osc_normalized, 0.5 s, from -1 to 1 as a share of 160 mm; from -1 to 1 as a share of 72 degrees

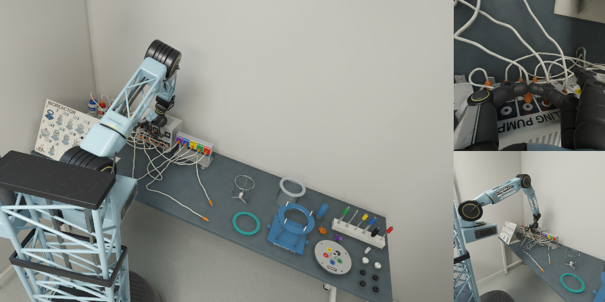R 783 42 918, 0 28 -96, 21 94 27, 0, tips 0 -14 159, 30 95 176, 0 7 161, -30 96 176. Base. Camera -588 -432 2015, 78 1 -62, 15 -97 17

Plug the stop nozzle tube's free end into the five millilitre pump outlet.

[0.020, -0.011, 0.072, -0.010, -0.058, 0.038, 1.00, 0.000, 0.022, -0.018, 0.000, 0.000, 0.000, 0.000, -0.035, -0.028, 0.000, 0.000, 0.000, -0.002, 0.000, 0.000]
